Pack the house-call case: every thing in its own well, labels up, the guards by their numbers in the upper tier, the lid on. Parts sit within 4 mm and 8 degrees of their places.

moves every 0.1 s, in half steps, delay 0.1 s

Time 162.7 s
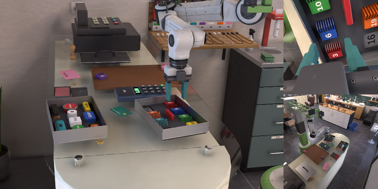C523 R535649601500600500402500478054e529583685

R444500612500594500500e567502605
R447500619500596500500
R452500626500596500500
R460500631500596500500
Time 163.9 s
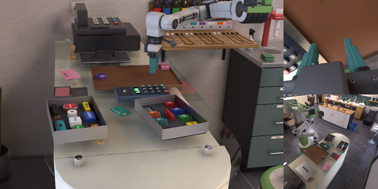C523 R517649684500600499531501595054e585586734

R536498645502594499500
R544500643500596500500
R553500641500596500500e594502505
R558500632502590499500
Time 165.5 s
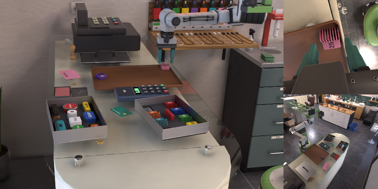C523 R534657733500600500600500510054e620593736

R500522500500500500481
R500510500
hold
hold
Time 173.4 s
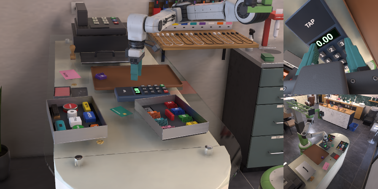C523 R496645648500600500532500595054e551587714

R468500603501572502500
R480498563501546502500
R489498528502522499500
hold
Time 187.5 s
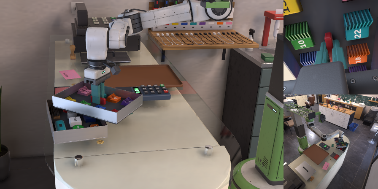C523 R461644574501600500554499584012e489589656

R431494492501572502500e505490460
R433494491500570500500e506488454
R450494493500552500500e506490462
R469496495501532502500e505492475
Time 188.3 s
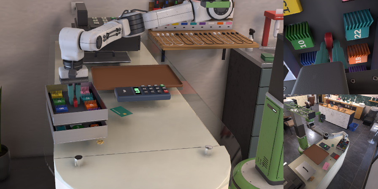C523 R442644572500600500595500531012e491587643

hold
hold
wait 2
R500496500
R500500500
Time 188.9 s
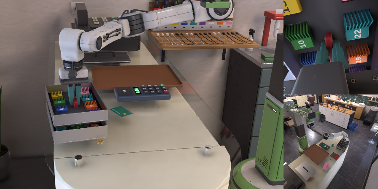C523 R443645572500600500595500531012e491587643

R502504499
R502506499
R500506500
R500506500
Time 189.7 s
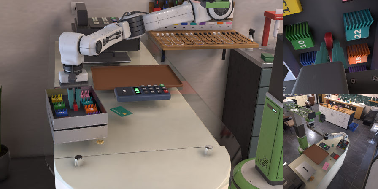C523 R442648572500600500595500531012e491589643

R502506499
hold
hold
R502502499500498500512
R502500499
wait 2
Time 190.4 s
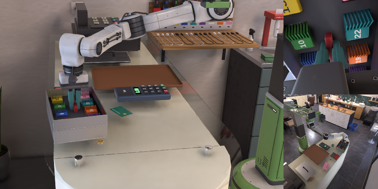C523 R442649572500600500595500531012e491589643

hold
R501498502
hold
hold
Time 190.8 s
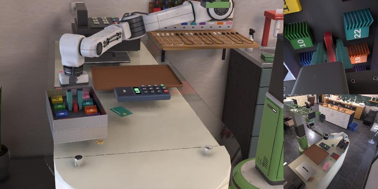C523 R443649572500600500595500531024e491589643

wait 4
R499498503
hold
hold
hold
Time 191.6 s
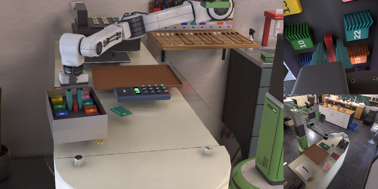C523 R443649572500600500595500531024e491589643

R500482500
R500464500
R500448500
R502446504500500500504e491466509
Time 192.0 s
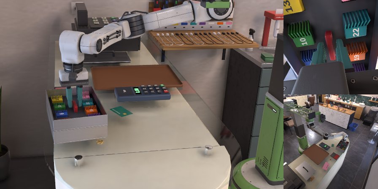C523 R442645572500600500595500531024e491588643

R503462519500496500500e490478525
R502484541500492500500
R503500583499484498500
R506500620500476500500e493520626
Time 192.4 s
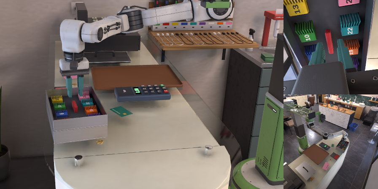C523 R443638576500600500594500534028e489584649

R506500640500472500500e500514640
R507500641500470500500e509508636
R507500641501470497500
R507500641501470497500
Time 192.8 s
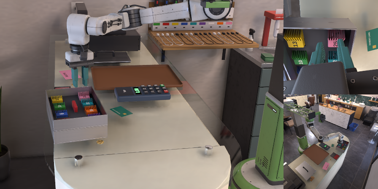C523 R444638603499600500586501551028e489587676

R508500639502470499500e534504615
R508500639500472500500e542500613
R506500640500472500500e548500606
R506500640502472499500e553498599
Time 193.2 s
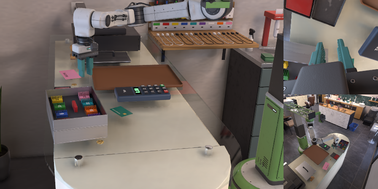C523 R445638632499600500573501568028e496589702

R506500640502472499500e556496591
R508498639502472499500e559494584
R508500639500472500500e560494577
R506498638500470500500e561492570
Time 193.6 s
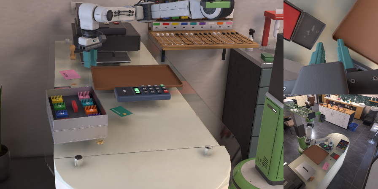C523 R447638662500600500557500582028e509589722

R506500640500470500500e560492562
R508500639502472499500e558492554
R508500639502472499500e558488549
R506498638500472500500e552488541
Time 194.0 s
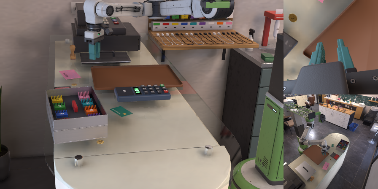C523 R448638691500600500539500592028e522587736

R506498638500470500500e549486536
R506498638500470500500e542482531
R508500639502472499500
R508500639502472499500
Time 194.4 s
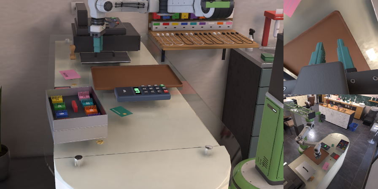C523 R449638721500600499518501598028e532584743

R506500638501470502500e518484514
R506506638501470502500e511484508
R508528639502472499500e499500498
R506548631502472499500e483514488
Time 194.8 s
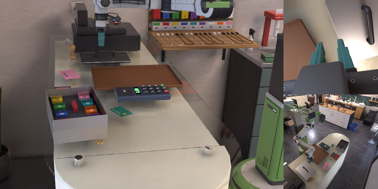C523 R451639750500600499498501600028e537581746

R504550598501478502500e479512488
R501534562501486502500
R501518529
hold
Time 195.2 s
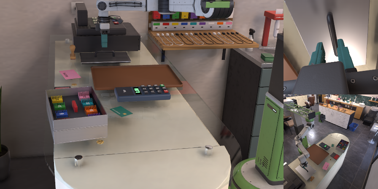C523 R452647772500600499482501598028e533583744

hold
hold
hold
hold
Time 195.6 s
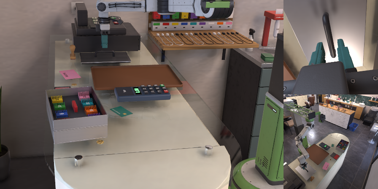C523 R452648773500600500482500598028e533583744

R499500498
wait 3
R502514499
R504530498
R504544498
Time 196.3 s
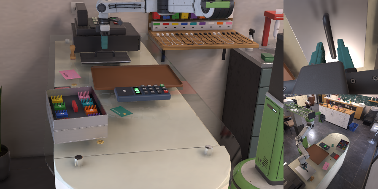C523 R452651773500600500482500598028e533584744

R502546499
R500540500
R500526500500500500479
R500512500
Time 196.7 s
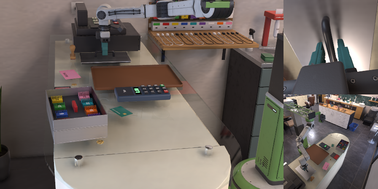C523 R452659772500600500482500598028e532589742

R500504500
hold
hold
hold
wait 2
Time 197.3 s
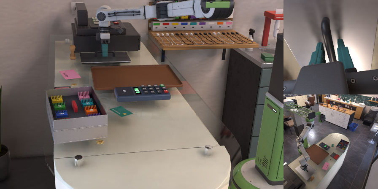C523 R452661772500600500482500598028e532590741

hold
hold
hold
hold
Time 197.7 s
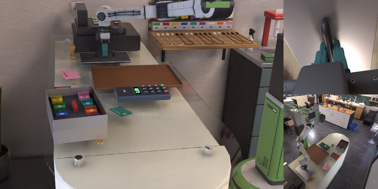C523 R452660772500600500482500598014e532590741

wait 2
R500486500
R499472498
R500454487500502500500
R500442469500506500500e518472518
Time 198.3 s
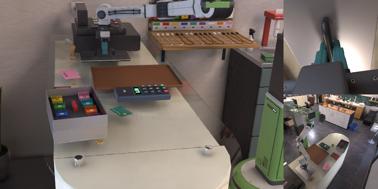C523 R452657772500600500482500598014e532589742

R497432439500512500500e523470520
R495426413500518500500e524472517
R494422398500520500500e515470513
R496422397500520500500
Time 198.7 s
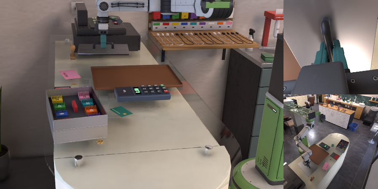C523 R451643758500600500492500600014e536584746

R496444397500520500500
R494472398497522499500
R493490396497522499500e481506489
R495496395500520500500e479502488
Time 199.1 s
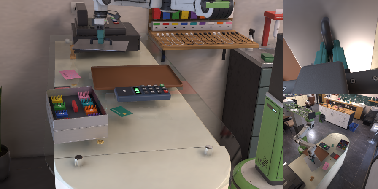C523 R450634737500600500508500600014e536581746

R496498397500520500500e478504486
R494498398498520501500e471510481
R494498398498520501500e467508478
R496498397500520500500e463504476
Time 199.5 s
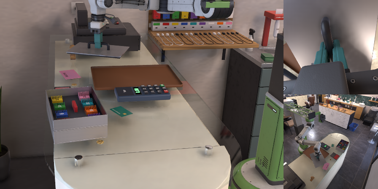C523 R449633715500600500523500597014e531582743

R497498399500520500500e463504474
R495496400500520500500
R495496400500520500500
R494498398500520500500
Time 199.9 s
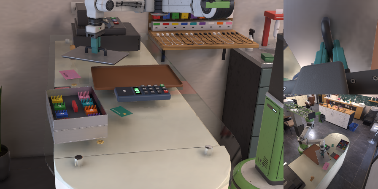C523 R448633693500600501538499593014e523583737

R494498398498520501500e455504458
R497498399497520499500e453500454
R497498399499520498500e453502450
R495498400500520500500e453504445
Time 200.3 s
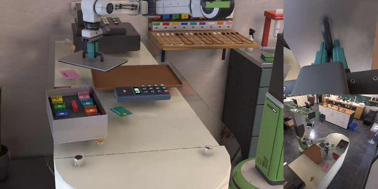C523 R447634672500600500551500586014e514585728

R495496400500520500500e454502443
R495496400498522501500e454500438
R496496397498522501500e457502434
R496496397500520500500e459500431
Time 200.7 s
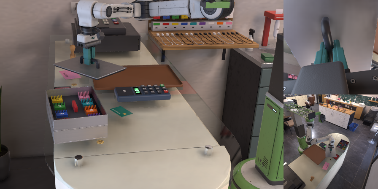C523 R446634650500600500565500576014e504585716

R495498400500520500500e459496426
R495498400500520500500e463494425
R495496400498520501500e466496423
R497496399499520503500e472500420
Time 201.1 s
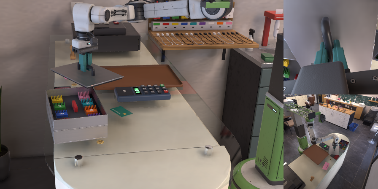C523 R445634629501600500575499566014e495585701

R495496400501520502500e474496415
R495498400500520500500e476492411
R495498400500520500500e482494409
R497496399498520501500e485490407
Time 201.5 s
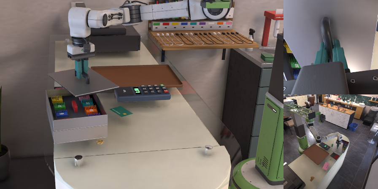C523 R444634607501600500585499553014e489584682

R496496397498520501500
R494496398498520501500
R495496400500520500500
R495496404501520502500
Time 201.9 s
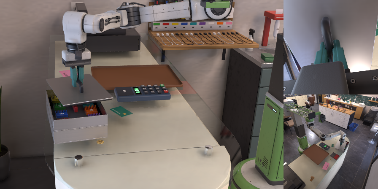C523 R443634586501600500592500540014e488583662

R498496428501516502500e510486421
R498498456e507488452
R497500481498504501500e504496480
R499504494e501504493
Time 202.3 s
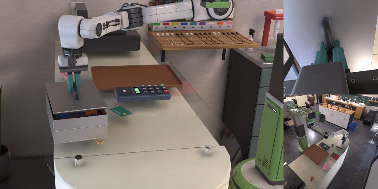C523 R442634572500600500595500531014e489580644

hold
R501500502
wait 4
R501496502
hold
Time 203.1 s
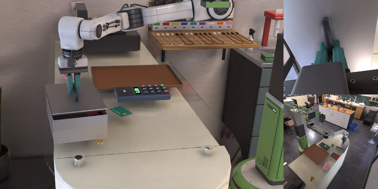C523 R442635572500600500595500530014e490581644

hold
R501498502
hold
hold
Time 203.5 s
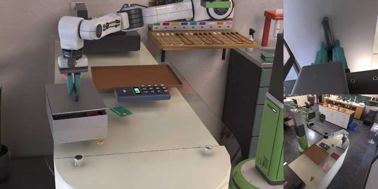C523 R442635572500600500595500530014e490581644

R502498499
R503502501
R501506502
R499508503
R500508500
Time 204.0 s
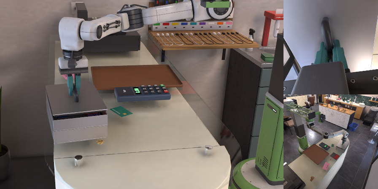C523 R442636572500600500595500530014e490582645

R502508499
R502508499
R500508500
R500508500
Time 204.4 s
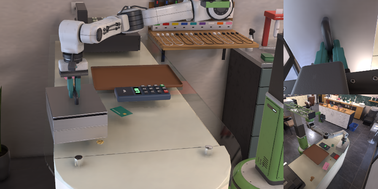C523 R442638572500600500595500530014e490583644

R501506502
R501506502
hold
hold
R500504500500500500512
R500500500
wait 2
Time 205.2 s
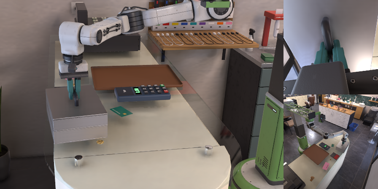C523 R442639572500600500595500530014e490584644

hold
hold
hold
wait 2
R501480502500500500540e496486500
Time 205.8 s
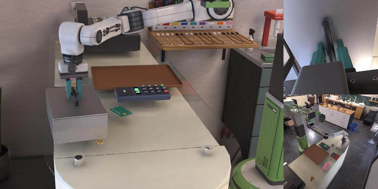C523 R442639572500600500595500530026e490584644

R501460502500500500540e495476503
R500440500500500500540e495462503
R505432502500500500540
R520428513500500500540
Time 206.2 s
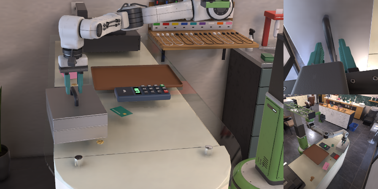C523 R442632572500600500595500530037e489580645

R540434527499500498540
R558446541499500498539
R568460547e491486576
R560476540502500499500e494474565
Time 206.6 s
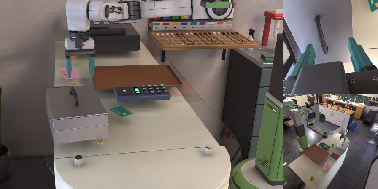C523 R450619577500600499595500530073e487575654

R543486528e497474544
R522496514
hold
hold
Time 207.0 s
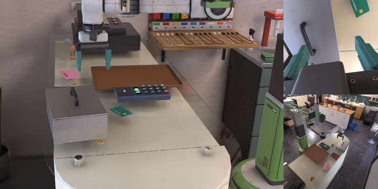C523 R459615583500600500595500530094e486571664

hold
hold
hold
hold
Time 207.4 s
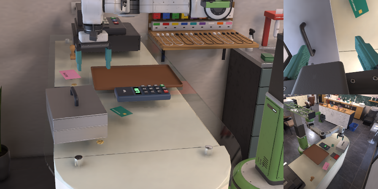C523 R459615583500600500595500530094e486571664

hold
hold
hold
hold
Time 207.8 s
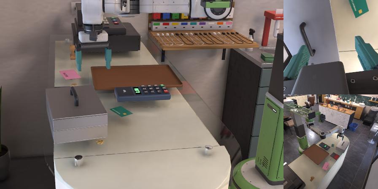C523 R459615583500600500595500530094e486571664

hold
hold
hold
hold
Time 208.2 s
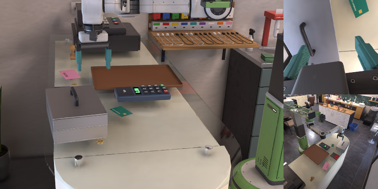C523 R459615583500600500595500530094e486571664

done
